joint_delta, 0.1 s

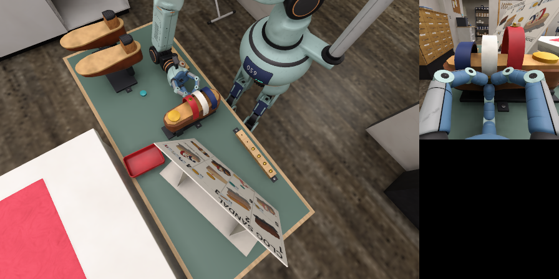R joints 43 71 92 62 99 -50, 398 -105 83, 24 97 1, 85 -21 -49, 8, tips 0 -11 129, 10 6 130, -11 6 130. Torso joints 315. Base. Camera 708 186 746, -31 -18 -94, -65 75 7

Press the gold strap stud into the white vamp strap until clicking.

R480496516515489494492t500507499i490495496m511494496 B500500500
